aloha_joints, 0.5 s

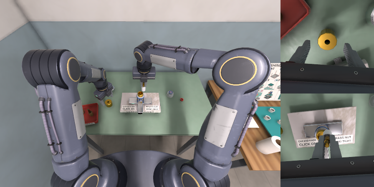R joints -19 37 17 84 -33 70 48, 493 -20 207, 12 -1 -99, -1 -100 0, 10. L joints -23 41 -33 98 1 45 56, 487 218 62, 0 0 -100, 86 -51 0, 72. Torso joints 506. Base. Head 0 52. Camera 48 0 692, 61 0 -79, 0 -100 0
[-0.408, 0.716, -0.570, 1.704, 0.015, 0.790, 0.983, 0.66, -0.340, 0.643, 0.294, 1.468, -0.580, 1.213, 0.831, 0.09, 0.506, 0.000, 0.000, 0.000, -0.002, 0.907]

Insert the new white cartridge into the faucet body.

[-0.407, 0.716, -0.569, 1.704, 0.016, 0.790, 0.983, 0.66, -0.376, 0.660, 0.293, 1.497, -0.585, 1.185, 0.885, 0.00, 0.506, 0.000, 0.000, 0.000, -0.003, 0.906]
